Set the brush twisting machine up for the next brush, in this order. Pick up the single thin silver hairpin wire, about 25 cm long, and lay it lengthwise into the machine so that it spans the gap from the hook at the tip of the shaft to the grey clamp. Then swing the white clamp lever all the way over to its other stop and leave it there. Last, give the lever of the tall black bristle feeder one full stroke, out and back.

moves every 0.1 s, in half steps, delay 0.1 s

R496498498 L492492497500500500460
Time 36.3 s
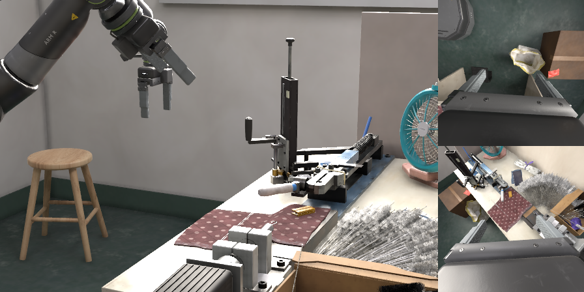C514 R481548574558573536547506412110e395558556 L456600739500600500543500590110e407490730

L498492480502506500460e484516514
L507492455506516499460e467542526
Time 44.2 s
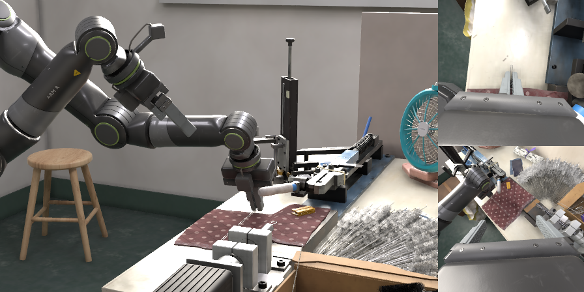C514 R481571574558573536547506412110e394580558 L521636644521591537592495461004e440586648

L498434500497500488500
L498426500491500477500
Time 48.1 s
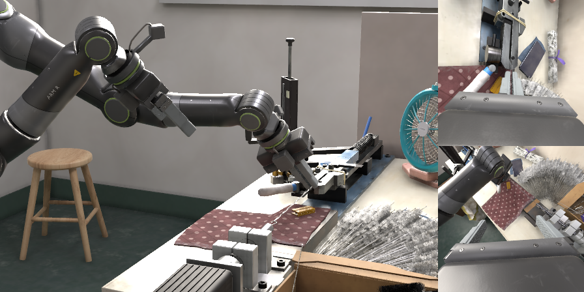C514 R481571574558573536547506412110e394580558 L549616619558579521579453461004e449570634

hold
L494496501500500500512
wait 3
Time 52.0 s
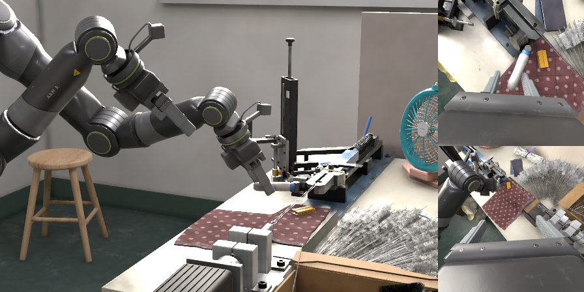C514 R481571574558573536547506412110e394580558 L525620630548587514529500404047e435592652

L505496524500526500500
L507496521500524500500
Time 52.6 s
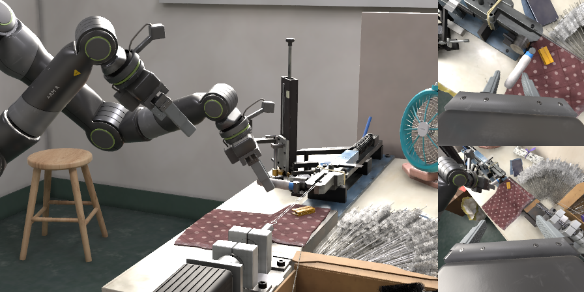C514 R481571574558573536547506412110e394580558 L527620636550586502503500400048e435591664

hold
hold
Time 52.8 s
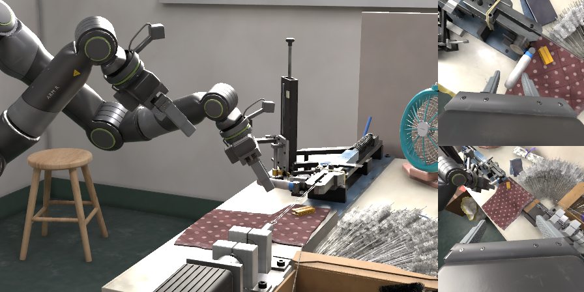C514 R481571574558573536547506412110e394580558 L527620636550587501503500400047e435591664

L496474500
L494452499
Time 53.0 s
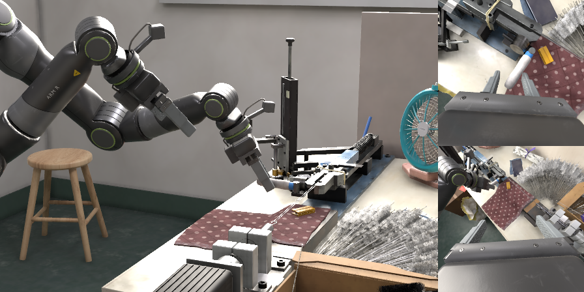C514 R481571574558573536547506412110e394580558 L527620636550587501503500400048e435591664

L492434503
L485436514
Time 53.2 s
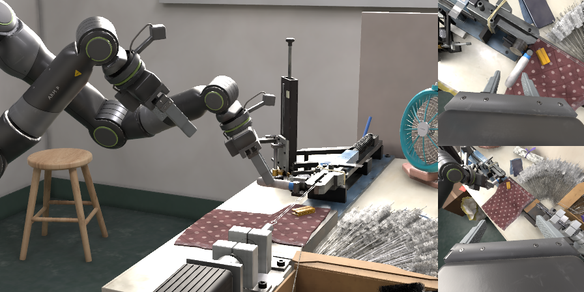C514 R481571574558573536547506412110e394580558 L527614636549587502503500400047e436590664

L480446539500494498500
R498500498 L477450561500492500500
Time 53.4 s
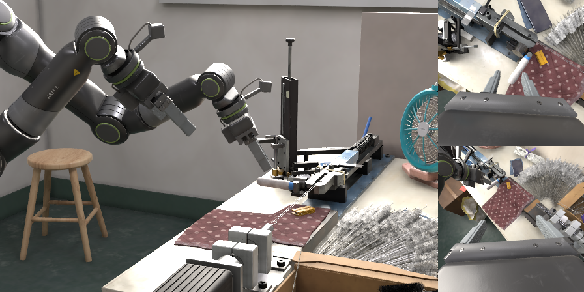C514 R481571574558573536547506412110e394580558 L525608639550587502504500400047e437588667

L471452578500490500500
R498498500 L468452586500490500500
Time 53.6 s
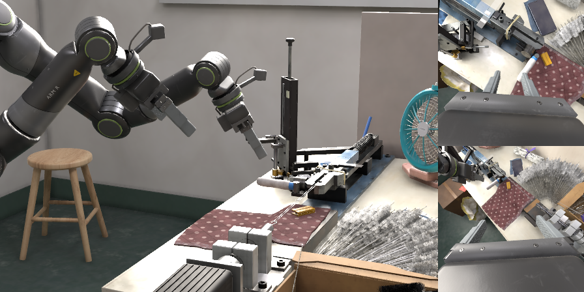C514 R481571574558573536547506412110e394580558 L523603647550586504507500400047e436586674

L470458590500490500500
L474466592500490500500
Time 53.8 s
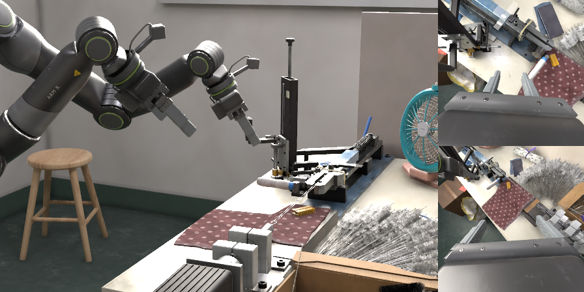C514 R481571574558573536547506412110e394580558 L519598656550586506511500401047e435583684

L481478595500490500500
L485490600500490500500
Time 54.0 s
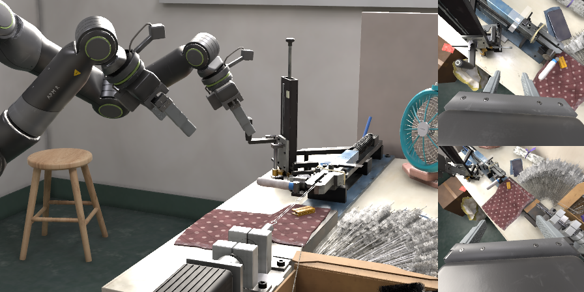C514 R481571574558573536547506412110e394580558 L517595667550586508515500401047e433579694

L489498600500490500500
L491502594500490500500
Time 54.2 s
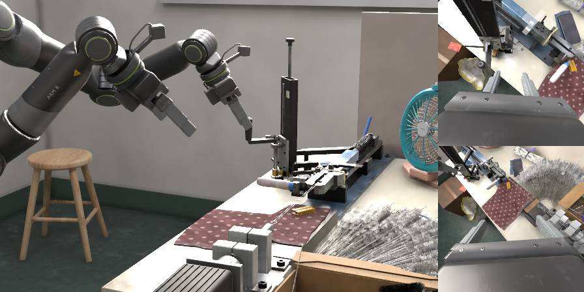C514 R481571574558573536547506412110e394580557 L516594678549586509519500402047e429573704

L498510573500492500500
L510520549500494500500
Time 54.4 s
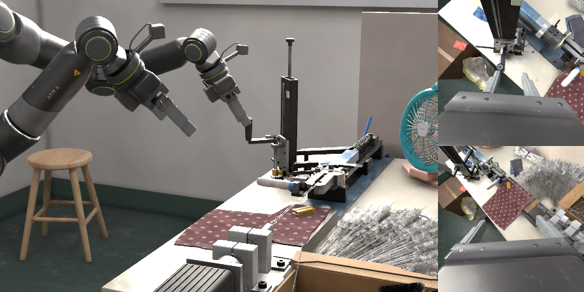C514 R481571574558573536547506412110e394580557 L515595688549586511522500403046e425568711

L519532526
L521534512
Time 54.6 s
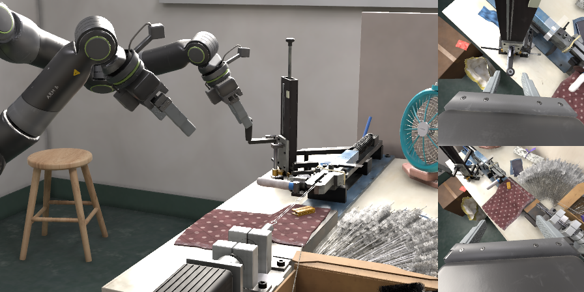C514 R481571574558573536547506412110e394580557 L517598693549587512524500403047e424567713

L512520503
hold
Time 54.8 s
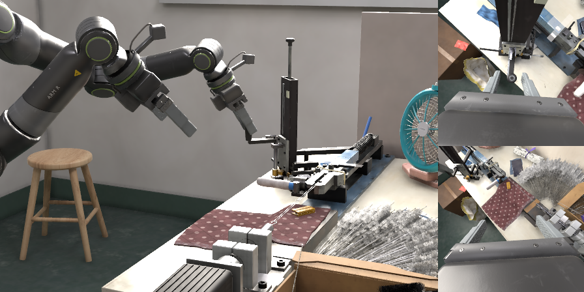C514 R481571574558573536547506412110e394580557 L519602693548587512524500403047e425569711

hold
hold
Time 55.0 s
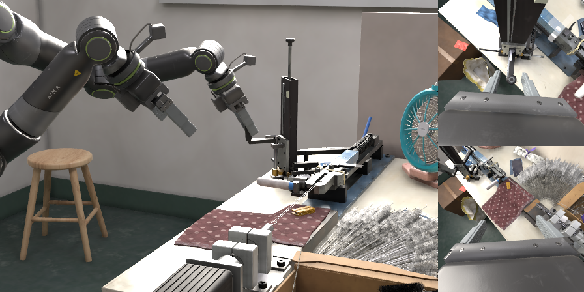C514 R481571574558573536547506412110e394580557 L520602693549587512524500403047e425570710

hold
hold
L500498498
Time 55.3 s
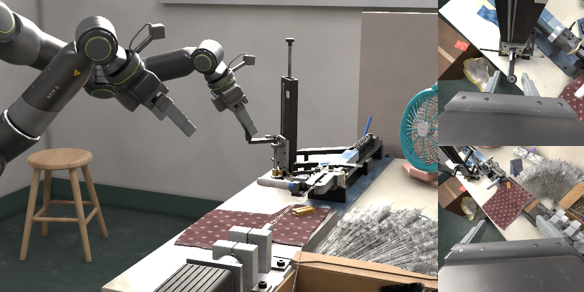C514 R481571574558573536547506412110e394580557 L520602693549587512524500403047e425570711

L502498498
hold
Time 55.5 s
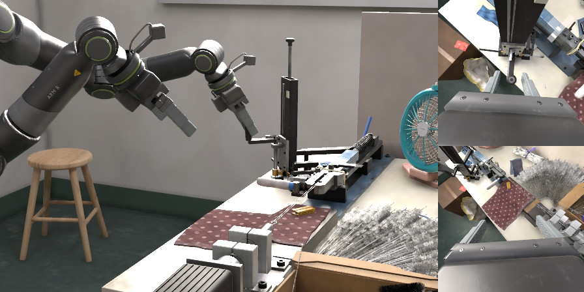C514 R481571574558573536547506412110e394580557 L520602693549587512524500403047e425570710

hold
hold
L496496498500500500468
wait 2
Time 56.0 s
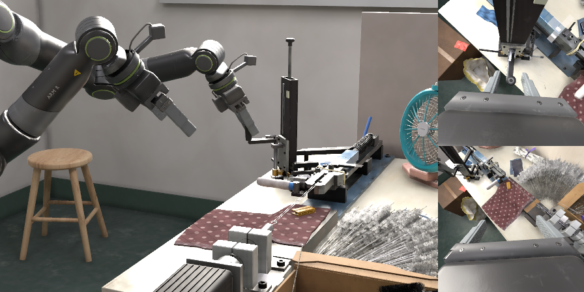C514 R481571574558573536547506412110e394580557 L520602693549587512524500403047e425570710

hold
hold
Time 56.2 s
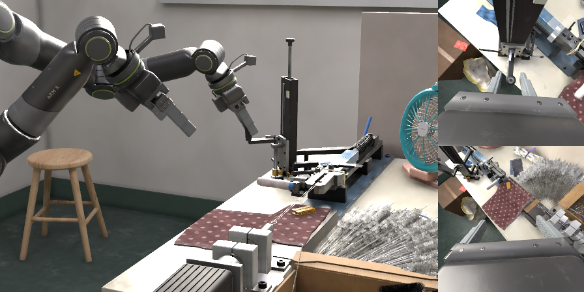C514 R481571574558573536547506412110e394580557 L520602693549587512524500403032e425570710

hold
hold
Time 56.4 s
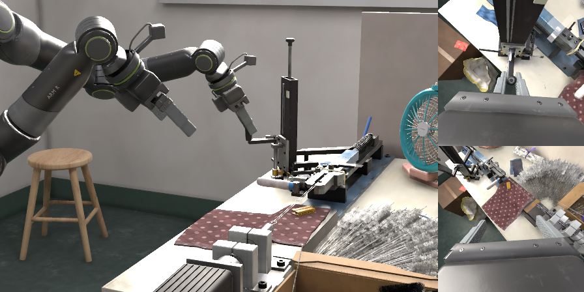C514 R481571574558573536547506412110e394580557 L520602693549587512524500403019e425570710

hold
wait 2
L501496488500486500500
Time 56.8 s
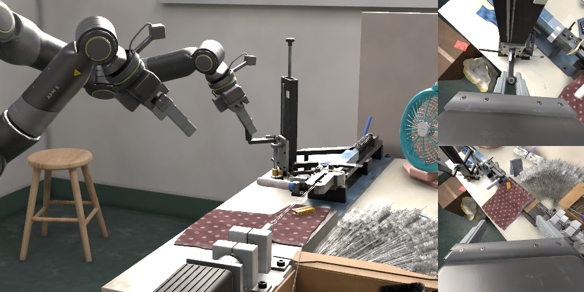C514 R481571574558573536547506412110e394580557 L520602693549587512524500403019e425570710

L506496479500474500500
L509496473500470500500
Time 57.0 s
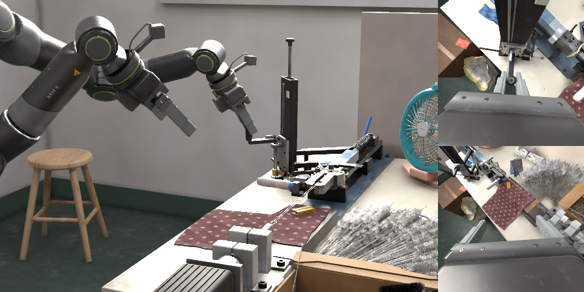C514 R481571574558573536547506412110e394580557 L520602692547587515531500405019e426571708

L511496473502470498500
L513498474500470498500
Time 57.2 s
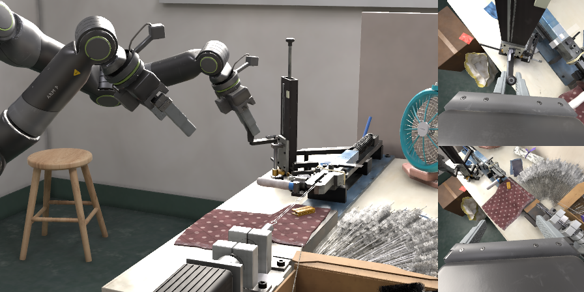C514 R481571574558573536547506412110e394580557 L521602690545587521542500409019e429573703

L514498478500470500500
L516498478500470500500
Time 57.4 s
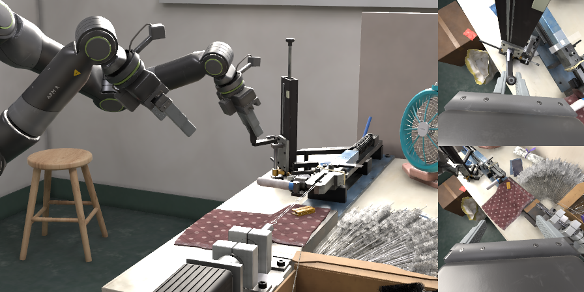C514 R481571574558573536547506412110e394580557 L523602687543587526552500415019e432575698

L518498480500470498500
L518498482500472498500
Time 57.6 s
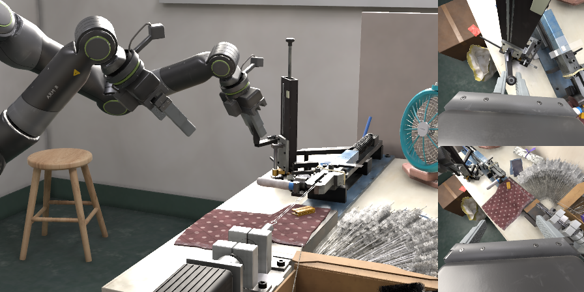C514 R481571574558573536547506412110e394580557 L525602685539587531561500421019e436576692

L518498484500474500500
L518498486500476500500
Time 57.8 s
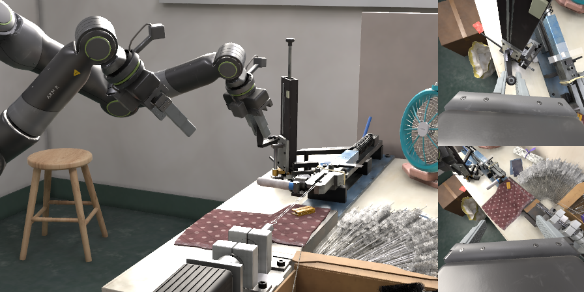C514 R481571574558573536547506412110e394580557 L527602684536587535570500428019e439576686

L516496486500478498500
L511496491500486498500
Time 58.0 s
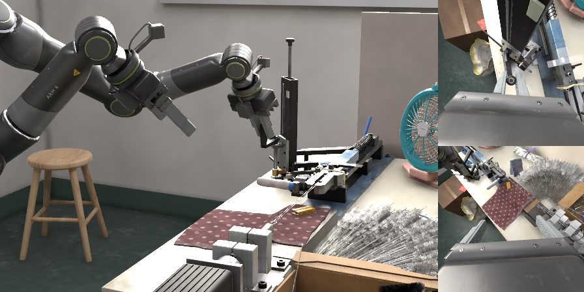C514 R481571574558573536547506412110e394580557 L528602683532587538576501435019e442575681

hold
hold
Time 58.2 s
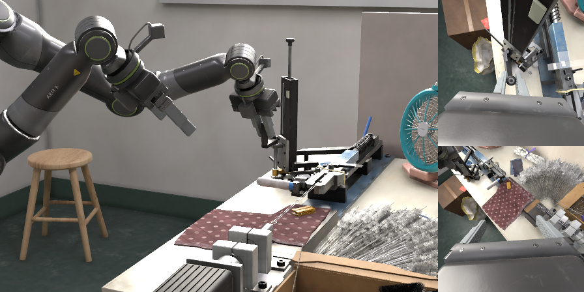C514 R481571574558573536547506412110e394580558 L529602683530587540579501439019e444574678

hold
L496498498500516498500
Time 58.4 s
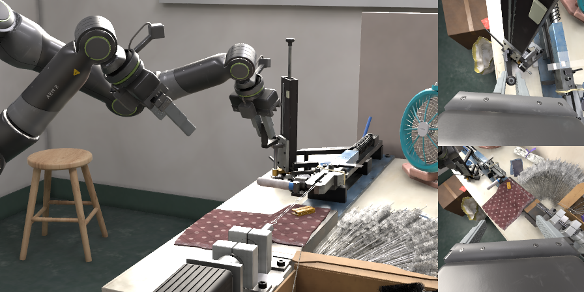C514 R481571574558573536547506412110e394579558 L529602683530587540579501439019e444574678

L487498506500532498500
L477498513500538498500
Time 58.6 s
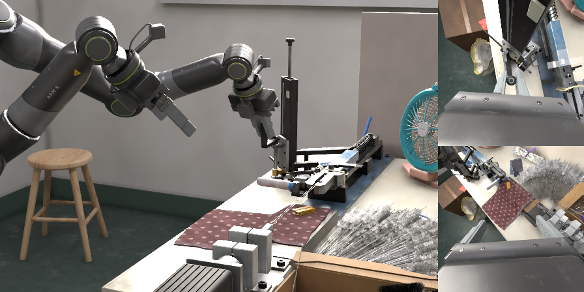C514 R481571574558573536547506412110e394579557 L528602683533587537574501433019e443575680

L476498515500538498500
L478498517500536500500
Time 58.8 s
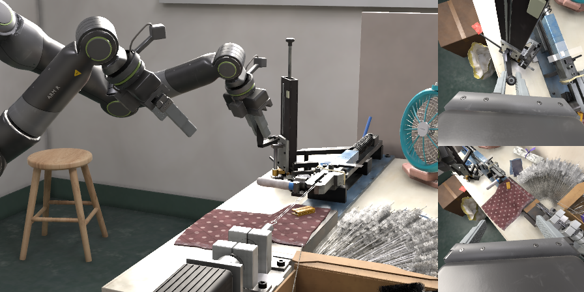C514 R481571574558573536547506412110e394580557 L526602685539586532563500423019e439576687

R496498498 L480498518500536500500
L482498520500536500500
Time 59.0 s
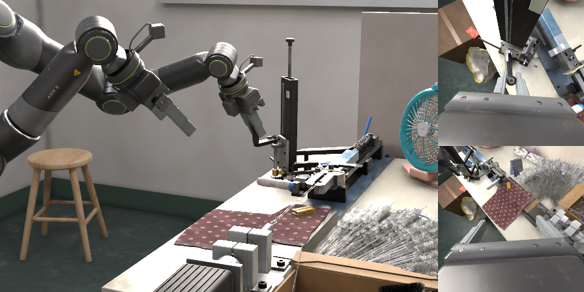C514 R481571574558573536547506412110e394580558 L523602687542587527552501415019e435576694

L482498522500534500500
L484498522498532500500
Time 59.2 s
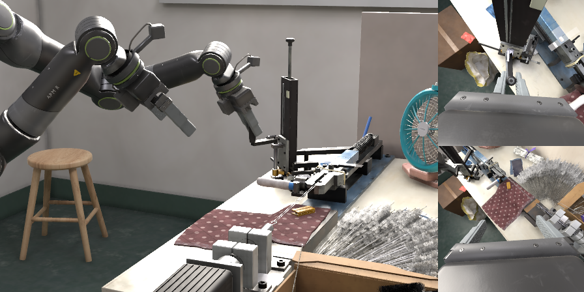C514 R481571574558573536547506412110e394580557 L522602689546586521540501408019e431575700

L488496519498530500500
L491496511500518500500
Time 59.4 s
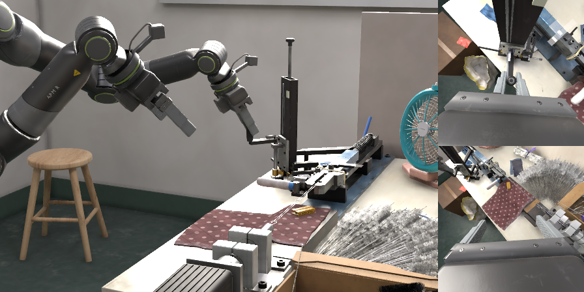C514 R481571574558573536547506412110e394580557 L521602692548587514529500404019e428572706

hold
hold
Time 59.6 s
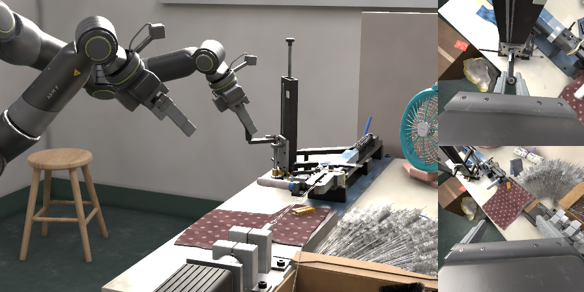C514 R481571574558573536547506412110e394580557 L520602693548587512524500403019e426570709

L498496498500500500540
L496496498500500498540
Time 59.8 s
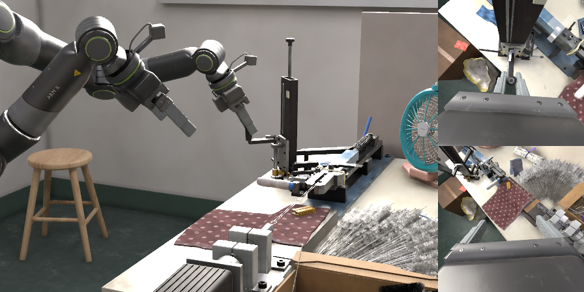C514 R481571574558573536547506412110e394580557 L520602693548587512524500403019e426570710

L496496498500500498540
L496496498500500500540
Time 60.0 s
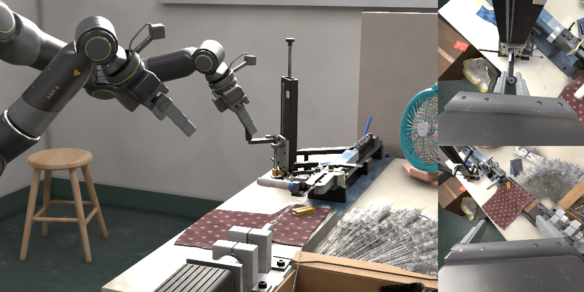C514 R481571574558573536547506412110e394580557 L520602693549586512524500403025e425570710

L498496500500500500532
L498498500
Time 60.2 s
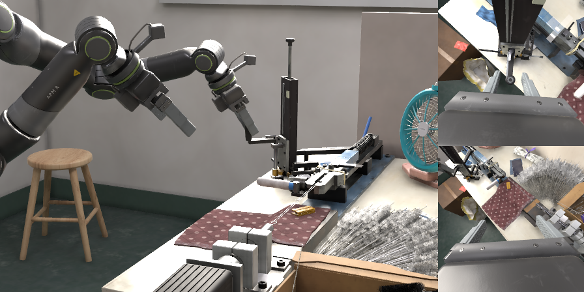C514 R481571574558573536547506412110e394580557 L520602693549586512524500403054e425570710

hold
hold
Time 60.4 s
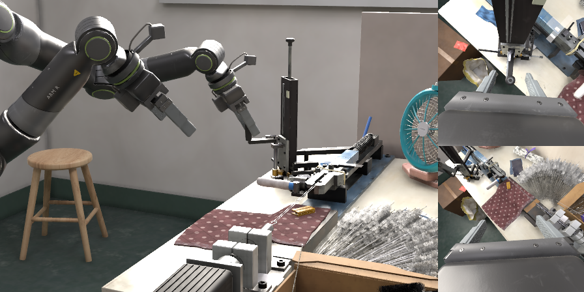C514 R481571574558573536547506412110e394580557 L520602693549586512524500403064e425570710

L496492500
L488468497
L481442496
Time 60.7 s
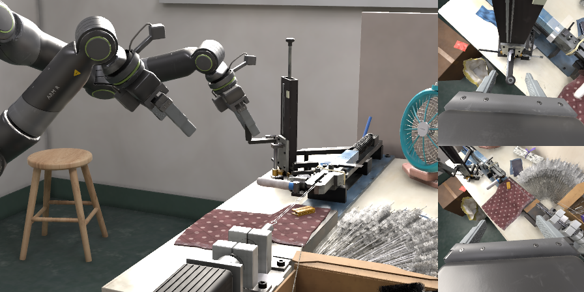C514 R481571574558573536547506412110e394580557 L520602693549586512524500403064e425570710

L479430494
L479430494
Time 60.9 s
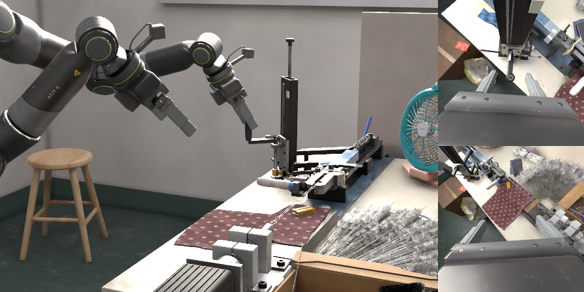C514 R481571574558573536547506412110e394580557 L518596693549586512524500403064e425566712

L479430494
L479436496
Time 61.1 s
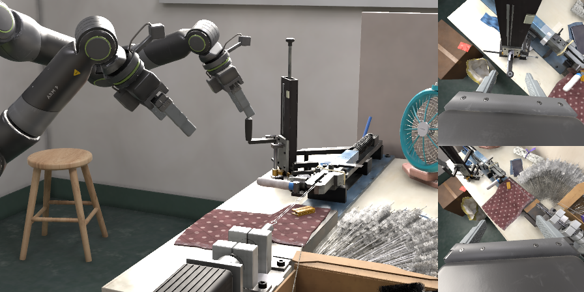C514 R481571574558573536547506412110e394580557 L516588692549586512524500403064e425561715

L486460498
L492484499
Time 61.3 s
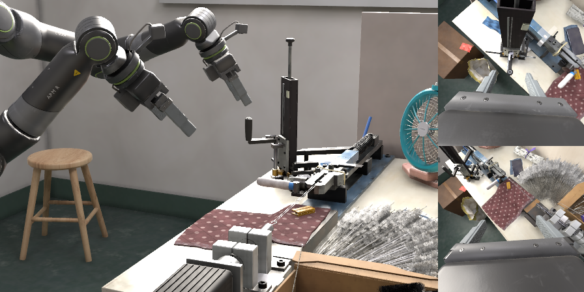C514 R481571574558573536547506412110e394580557 L515581692549586512524500403064e425557717

hold
hold
